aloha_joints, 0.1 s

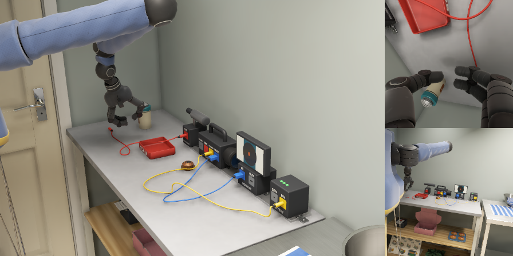R joints 106 30 -120 126 -59 -25 29, 682 -71 87, 39 10 -91, -82 49 -30, 21, tips 0 -22 158, 15 21 160, -15 21 160. Torso joints 766. Camera -309 -1786 835, 56 74 -37, 79 -62 -3
[1.845, 0.521, -2.095, 2.204, -1.035, -0.440, 0.512, 0.14, 0.000, -0.022, 0.158, 0.015, 0.021, 0.160, -0.015, 0.021, 0.160, 0.766]

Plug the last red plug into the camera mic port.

[1.850, 0.388, -2.054, 2.082, -1.071, -0.194, 0.375, 0.14, 0.000, -0.023, 0.158, 0.015, 0.021, 0.160, -0.015, 0.022, 0.160, 0.767]
